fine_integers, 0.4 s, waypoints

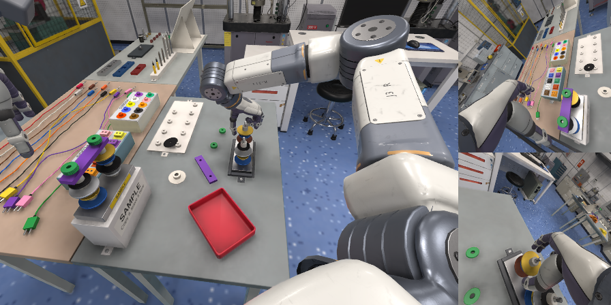R 541 -417 102, -1 -2 -100, -12 -99 2, 64, tips 15 7 124, 24 86 125, 7 86 125, -10 40 66, -22 39 60. L 524 63 328, 0 0 -100, -100 0 0, 96, tips 15 12 123, 21 -106 124, 4 -106 125, -13 -107 122, -28 -104 102. Base. Head -36 45. Camera 117 -48 538, 58 -42 -70, -58 -81 0
54126,-41681,10204,31205,-1871,-76,6410,1485,713,12421,2397,8614,12534,675,8632,12534,-960,3993,6590,-2167,3904,5985,52412,6330,32805,22217,-22209,4,9600,1510,1198,12309,2107,-10567,12423,399,-10621,12529,-1252,-10687,12155,-2813,-10440,10220,0,0,0,-6217,7771

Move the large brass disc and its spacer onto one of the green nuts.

54118,-41568,9944,31131,-1875,-117,5244,1485,1313,12421,2397,7814,12534,675,7832,12534,-962,3984,6587,-2153,3906,5994,52384,6319,32815,22216,-22215,7,9600,1510,1198,12309,2107,-10567,12423,399,-10621,12529,-1252,-10687,12155,-2813,-10440,10220,-10,-6,3,-6214,7771
